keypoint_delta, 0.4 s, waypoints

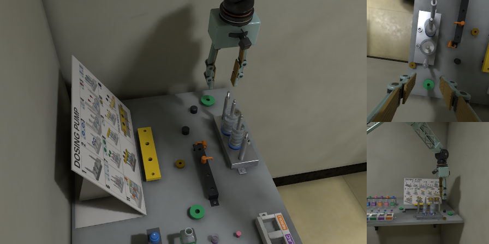R 152 703 852, -1 100 10, -98 1 -22, 66. Base. Camera 885, 3 73 68, 100 -4 0

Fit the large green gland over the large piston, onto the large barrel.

R470623591502501478502500478 B500500500
